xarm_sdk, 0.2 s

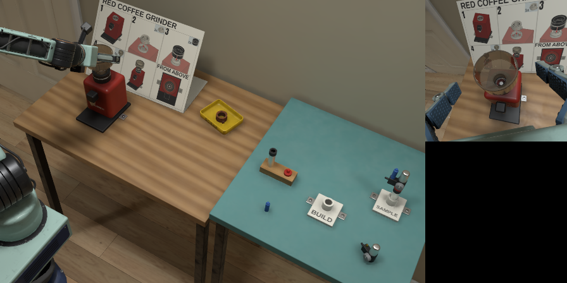R 610 203 1053, 71 25 -66, 33 -94 1, 138. Base. Camera -372 -720 2177, 58 29 -76, 49 -87 4
arm.set_servo_cartesian([609.9, 203.4, 1052.7, 179.5, -49.1, 19.8])
arm.set_gripper_position(849)
base.move(0.0, 0.0, 0.0)

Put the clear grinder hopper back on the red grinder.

arm.set_servo_cartesian([582.6, 194.0, 1085.7, 179.6, -48.9, 19.7])
base.move(0.0, 0.1, 0.0)
